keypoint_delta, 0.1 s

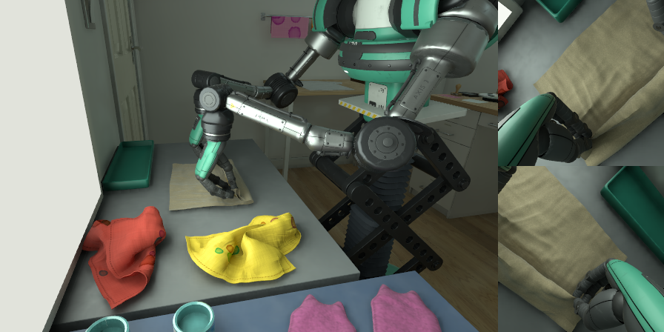R -87 330 840, 53 82 20, -78 57 -27, 0, tips 16 46 120, 21 58 125, 4 55 124, -13 53 122, -28 55 109. L -39 334 645, 57 82 7, 81 -57 10, 0, tips 16 -37 125, 22 -49 125, 7 -48 126, -12 -47 122, -28 -48 110. Base. Camera 1089, 1 39 92, 100 -2 0

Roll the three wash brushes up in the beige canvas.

R494504498501499500501499500t501504498i500492497m500499500r500500500l500500500 L494503498505498501497503500t503467485i496517492m499509495r500499500l500499500 B500500500
